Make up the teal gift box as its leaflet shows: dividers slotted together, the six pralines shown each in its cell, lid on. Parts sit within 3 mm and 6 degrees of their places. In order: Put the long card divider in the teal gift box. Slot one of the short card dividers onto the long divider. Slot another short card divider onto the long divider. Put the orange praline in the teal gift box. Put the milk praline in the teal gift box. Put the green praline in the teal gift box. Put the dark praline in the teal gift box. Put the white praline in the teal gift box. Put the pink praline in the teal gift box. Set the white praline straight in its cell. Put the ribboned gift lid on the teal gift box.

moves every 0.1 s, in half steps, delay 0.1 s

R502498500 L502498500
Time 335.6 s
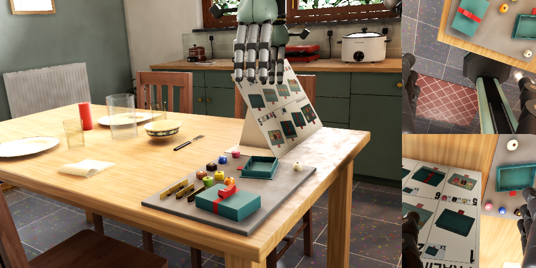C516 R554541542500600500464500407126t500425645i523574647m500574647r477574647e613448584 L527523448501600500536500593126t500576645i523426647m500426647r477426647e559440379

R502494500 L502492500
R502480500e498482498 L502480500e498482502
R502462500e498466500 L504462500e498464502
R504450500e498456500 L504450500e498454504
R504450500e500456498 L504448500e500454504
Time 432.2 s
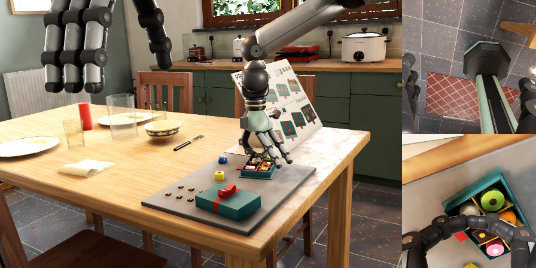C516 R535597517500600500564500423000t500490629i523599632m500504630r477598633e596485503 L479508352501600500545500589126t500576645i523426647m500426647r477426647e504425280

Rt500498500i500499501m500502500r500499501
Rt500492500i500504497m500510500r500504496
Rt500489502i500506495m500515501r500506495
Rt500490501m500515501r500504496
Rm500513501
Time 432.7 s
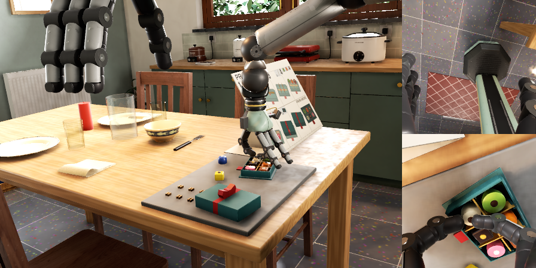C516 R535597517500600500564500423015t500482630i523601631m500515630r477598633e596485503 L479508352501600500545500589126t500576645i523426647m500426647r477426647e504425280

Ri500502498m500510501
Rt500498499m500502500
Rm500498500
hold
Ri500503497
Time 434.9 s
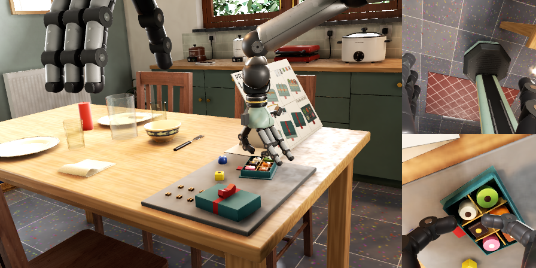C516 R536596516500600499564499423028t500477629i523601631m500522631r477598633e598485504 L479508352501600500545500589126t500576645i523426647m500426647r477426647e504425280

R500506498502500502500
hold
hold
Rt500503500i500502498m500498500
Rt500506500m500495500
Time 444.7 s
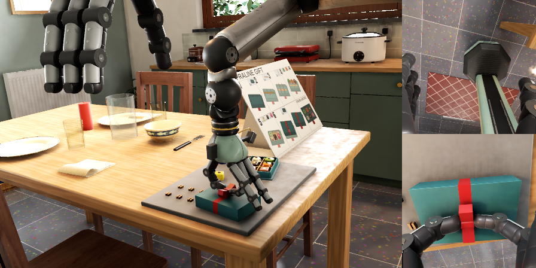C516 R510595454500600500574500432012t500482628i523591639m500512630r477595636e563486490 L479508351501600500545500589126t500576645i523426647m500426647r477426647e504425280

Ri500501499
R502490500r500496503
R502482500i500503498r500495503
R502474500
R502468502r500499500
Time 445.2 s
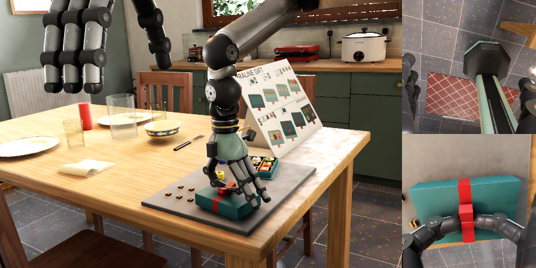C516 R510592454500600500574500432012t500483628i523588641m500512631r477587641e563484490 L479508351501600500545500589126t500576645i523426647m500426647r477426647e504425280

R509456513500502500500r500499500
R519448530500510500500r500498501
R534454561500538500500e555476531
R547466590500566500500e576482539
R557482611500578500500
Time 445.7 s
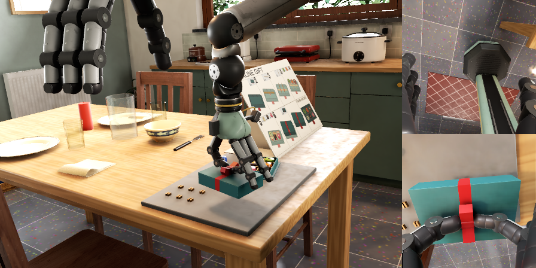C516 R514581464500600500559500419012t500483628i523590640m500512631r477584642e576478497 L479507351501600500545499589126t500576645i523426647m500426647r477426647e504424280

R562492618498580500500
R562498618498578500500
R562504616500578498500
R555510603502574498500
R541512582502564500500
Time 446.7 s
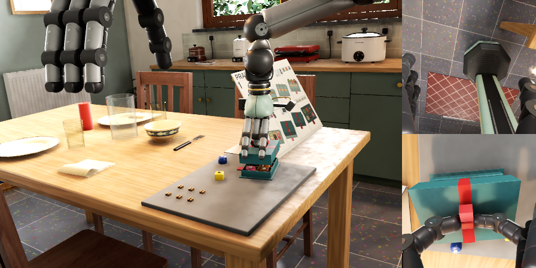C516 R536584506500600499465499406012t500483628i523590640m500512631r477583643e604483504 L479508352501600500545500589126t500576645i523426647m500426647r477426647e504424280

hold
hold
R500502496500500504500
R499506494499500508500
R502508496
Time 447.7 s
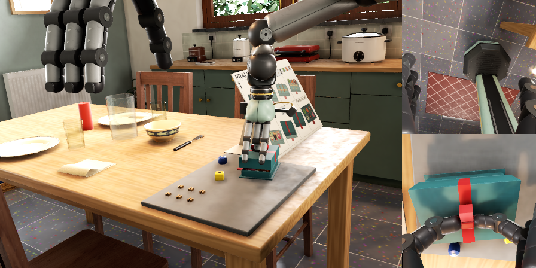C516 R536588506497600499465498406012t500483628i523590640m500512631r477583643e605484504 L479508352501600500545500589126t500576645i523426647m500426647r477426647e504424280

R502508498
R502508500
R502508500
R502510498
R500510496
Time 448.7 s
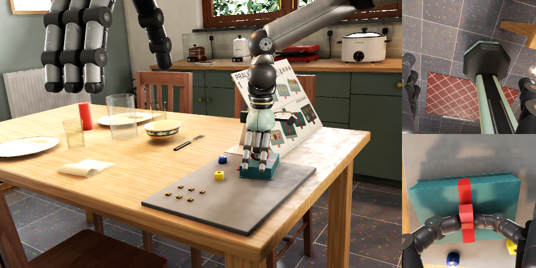C516 R536594506497600499465498406012t500483628i523590640m500512631r477583643e604486504 L479508352501600500545500589126t500576645i523426647m500426647r477426647e504424280

hold
hold
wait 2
R502498498t500502500i500501499m500496498r500499500
Rt500501500m500499499
Rt500499500i500501500m500501500r500501500
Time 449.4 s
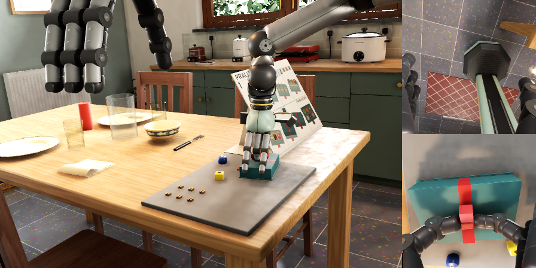C516 R536594506496600499465498406012t500483628i523589640m500512630r477582643e604486504 L479508352501600500545500589126t500576645i523426647m500426647r477426647e504424280

Rr500501500
Rt500499500m500501500
Rt500499500i500501499m500501500
Rt500496500m500503500
Rt500495500m500503500
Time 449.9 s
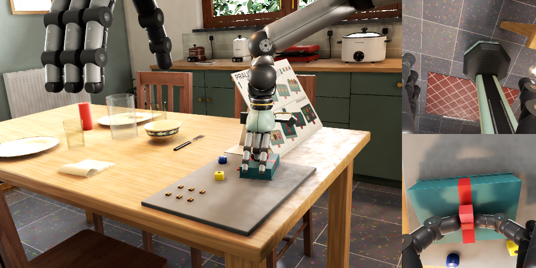C516 R536594506497600499465498406015t500481628i523589639m500514630r477584643e604487504 L479508352501600500545500589126t500576645i523426647m500426647r477426647e504424280

Rt500496500
Rt500499500i500506496m500503500r500509494
R502496500t500501500i500510493r500512492
R502490500t500502501i500510492m500502500r500515489
R500480498t500501501i500507494m500502500r500512491
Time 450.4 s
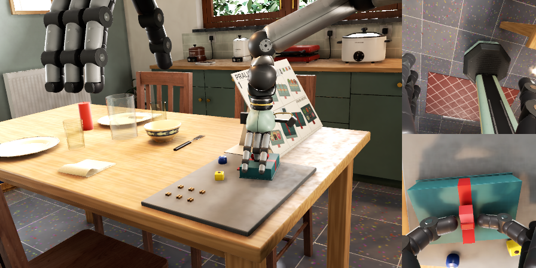C516 R536594506497600499465498406022t500478628i523596635m500518630r477592638e604486504 L479508352501600500545500589126t500576645i523426647m500426647r477426647e504424280

R502462498t500497501m500505500
R504442496t500493501m500508500r500505496
R509420489t500489501m500511500
R516402480t500488503i500504496m500512503e530466501
R525402473t500487507m500512507e532464499
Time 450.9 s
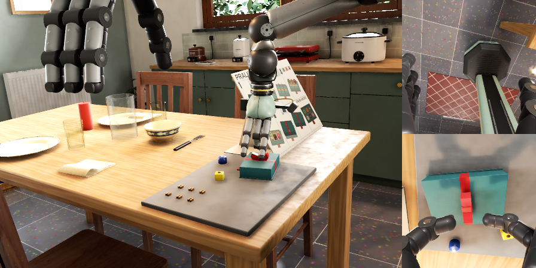C516 R537579504496600499465498406037t500472630i523598633m500527631r477602630e610481505 L479508352501600500545500589126t500576645i523426647m500426647r477426647e504424280

R527414467t500491506m500509508e528464497
R523438472e518470496
R516460480m500502502e510478497
R509480489
Ri500504496
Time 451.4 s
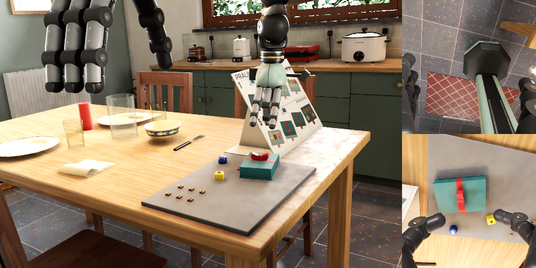C516 R542562498496600499465498406059t500461636i523598633m500538639r477602629e616474504 L479508352501600500545500589126t500576645i523426647m500426647r477426647e504425280

hold
Rt500499500
hold
hold
R502498496i500504496
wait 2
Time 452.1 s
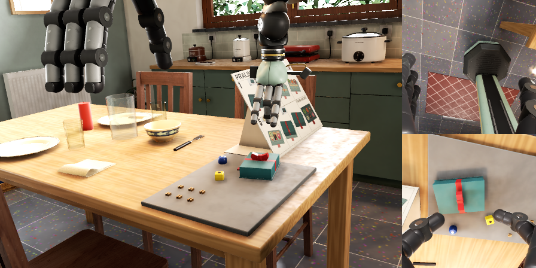C516 R543562498496600499465498406060t500460637i523597634m500538639r477602629e616474504 L479508352501600500545500589126t500576645i523426647m500426647r477426647e504425280

hold
Ri500504497
hold
hold
Ri500504496
hold
Ri500504497
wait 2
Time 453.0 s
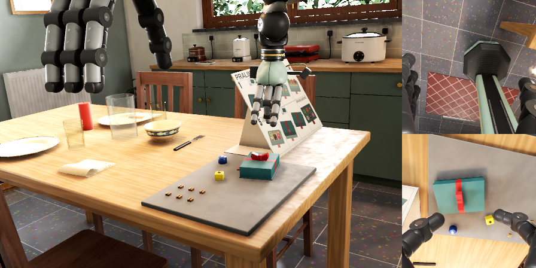C516 R543562498496600499465498406060t500460637i523600631m500538639r477602629e616474504 L479508352501600500545500589126t500576645i523426647m500426647r477426647e504425280

hold
hold
hold
hold
hold
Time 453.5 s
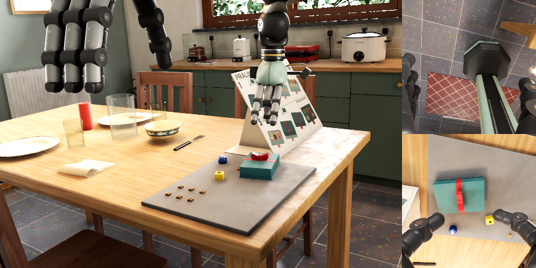C516 R543562498496600499465498406060t500460637i523603629m500538639r477602629e616474504 L479508352501600500545500589126t500576645i523426647m500426647r477426647e504425280

done
